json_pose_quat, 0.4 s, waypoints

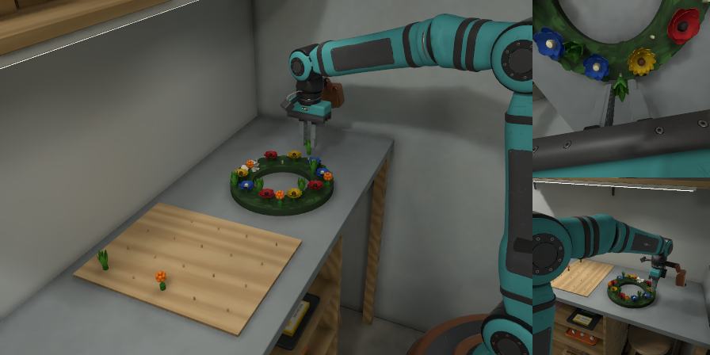R 694 -126 84, 0 0 -100, 100 6 0, 20. Camera 35 915 692, 53 -68 -51, -80 -60 -4
{"arm": {"position": [0.694, -0.126, 0.084], "rotation": [0.000, -0.684, -0.729, -0.001], "gripper": 0.020}}

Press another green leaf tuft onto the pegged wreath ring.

{"arm": {"position": [0.694, -0.125, 0.056], "gripper": 0.000}}
